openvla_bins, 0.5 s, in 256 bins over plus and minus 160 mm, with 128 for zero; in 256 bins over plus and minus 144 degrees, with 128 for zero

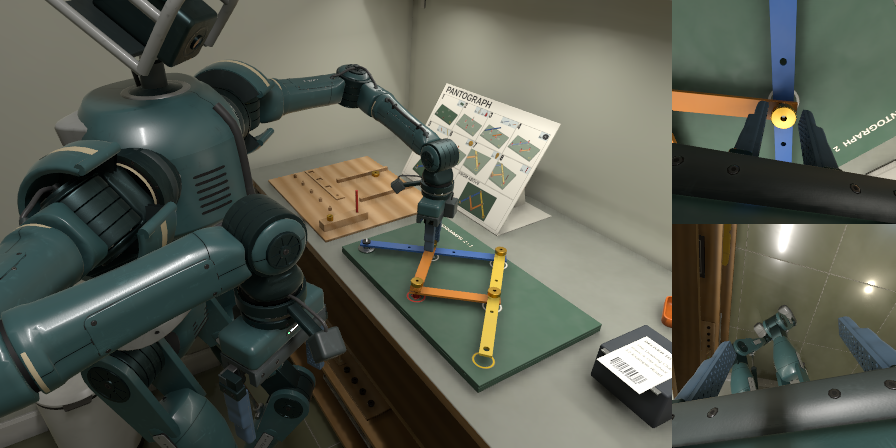R -60 188 553, 2 85 52, -58 44 -69, 110. L 217 39 1111, 3 85 52, 46 -47 75, 34. Base. Camera 676, -3 -86 -52

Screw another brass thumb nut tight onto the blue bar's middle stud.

128 128 128 128 128 128 255 128 128 128 126 82 100 78 128 128 128
